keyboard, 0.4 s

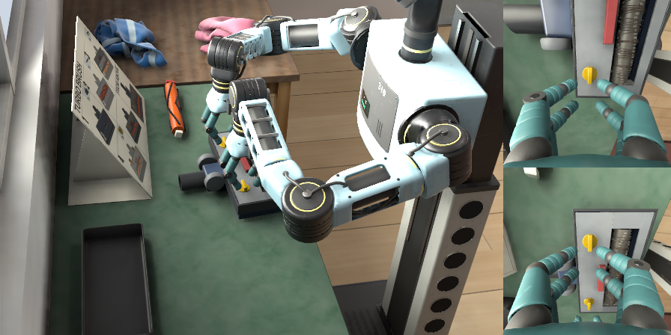R -28 1009 1357, 0 100 0, 96 0 29, 25, tips 19 -21 131, 19 20 131, -19 20 131, -19 -20 131. L 21 1009 1194, 0 100 0, 96 0 29, 26, tips 19 21 131, 19 -21 131, -19 -21 131, -19 21 131. Base. Camera 1905, 2 63 77, 100 -4 0

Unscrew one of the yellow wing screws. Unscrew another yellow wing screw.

R> d3 f9 w1 x8 thumb 0 7 -2 index 0 -9 -3 middle 0 -9 -3 ring 0 9 -3 L> d2 f9 x8 thumb 0 -7 -3 index 0 10 -3 middle 0 10 -3 ring 0 -11 -3
